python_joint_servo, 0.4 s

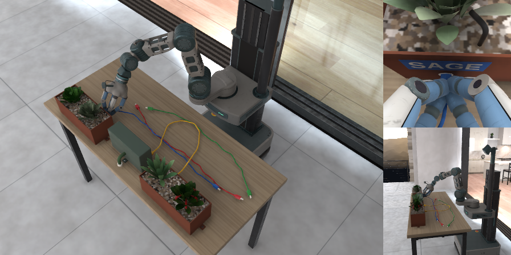R joints 6 40 7 114 -33 27 110, 641 -212 61, 63 4 -78, -51 -73 -45, 0, tips 0 -7 159, 12 0 160, 0 9 159, -13 0 160. Torso joints 362. Camera 1175 915 1415, -43 -45 -78, -72 70 -1
arm.servo_j([0.106, 0.700, 0.118, 1.984, -0.573, 0.479, 1.919])
arm.gripper.move(0.000)
arm.move_thumb(0.000, -0.007, 0.159)
arm.move_index(0.012, 0.000, 0.160)
arm.move_middle(0.000, 0.009, 0.159)
arm.move_ring(-0.013, 0.000, 0.160)
torso.move(0.362)

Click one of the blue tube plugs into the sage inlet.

arm.servo_j([0.107, 0.700, 0.119, 1.984, -0.571, 0.478, 1.917])
arm.gripper.move(0.025)
arm.move_thumb(0.000, -0.023, 0.157)
arm.move_index(0.024, 0.000, 0.157)
arm.move_middle(0.000, 0.023, 0.157)
arm.move_ring(-0.023, 0.000, 0.157)
